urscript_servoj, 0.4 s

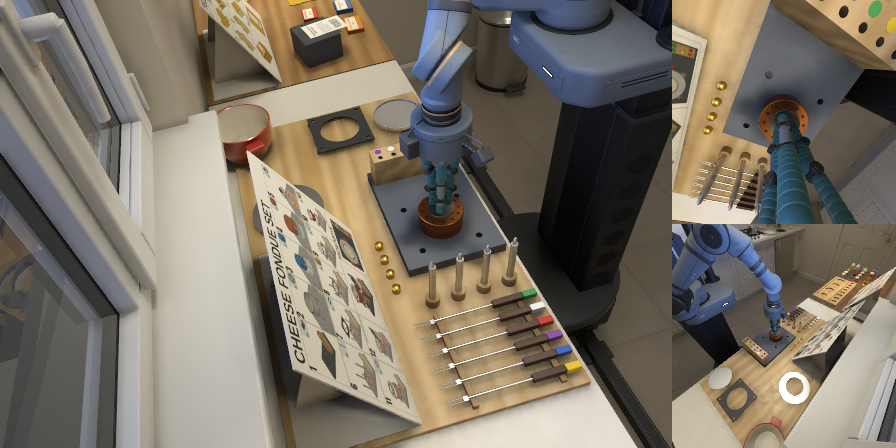R joints 30 -84 42 104 -10 40 64, 418 228 895, 0 0 -100, -35 -94 0, 16. Torso joints 796. Base. Camera 694 929 1662, -7 -68 -73, -96 24 -13
servoj([0.5169, -1.4612, 0.7310, 1.8156, -0.1776, 0.6902, 1.1203])
rq_move(223)
set_torso([0.796])
set_base([0.000, 0.000, 0.0000])

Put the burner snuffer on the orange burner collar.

servoj([0.5185, -1.4628, 0.7358, 1.8162, -0.1758, 0.6828, 1.1228])
rq_move(255)
